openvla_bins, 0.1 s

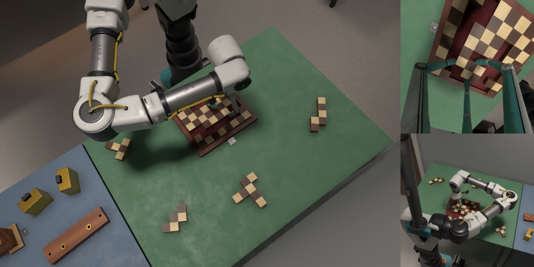R 83 -97 1045, 6 37 93, -52 -78 35, 57, tips 0 -38 201, 27 14 201, -32 18 200. Base. Camera 961, -7 -39 -92

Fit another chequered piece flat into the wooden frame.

128 128 128 128 128 128 62 128 128 128 128 128 128 128 128 128 128 128 128
